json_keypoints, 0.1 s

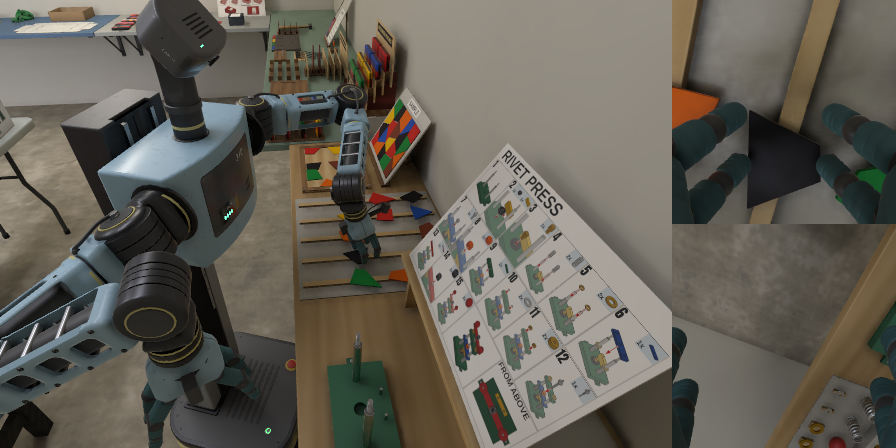R 250 -403 229, -1 0 -100, 73 68 0, 112, tips 19 -66 131, 19 66 131, -19 66 131, -19 -66 131. L 383 160 30, 19 14 -97, 57 -82 0, 44, tips 18 30 131, 19 -30 131, -19 -30 131, -19 30 131. Base. Camera 486 -607 747, -18 75 -63, 97 23 0
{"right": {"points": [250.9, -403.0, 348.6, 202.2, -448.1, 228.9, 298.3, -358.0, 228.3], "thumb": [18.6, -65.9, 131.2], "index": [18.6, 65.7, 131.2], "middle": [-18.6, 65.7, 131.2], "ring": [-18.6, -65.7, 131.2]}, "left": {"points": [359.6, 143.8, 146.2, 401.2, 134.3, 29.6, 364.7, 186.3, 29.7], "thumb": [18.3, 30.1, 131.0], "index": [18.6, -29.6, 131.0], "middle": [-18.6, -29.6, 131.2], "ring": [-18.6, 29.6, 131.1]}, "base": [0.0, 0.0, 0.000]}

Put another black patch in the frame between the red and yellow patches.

{"right": {"points": [251.0, -403.2, 348.5, 202.3, -448.3, 228.8, 298.3, -358.2, 228.2]}, "left": {"points": [361.4, 145.1, 145.9, 398.4, 142.1, 29.3, 371.1, 181.1, 29.3], "thumb": [18.3, 21.3, 130.9], "index": [18.6, -22.6, 131.0], "middle": [-18.6, -22.6, 131.2], "ring": [-18.6, 22.6, 131.1]}}
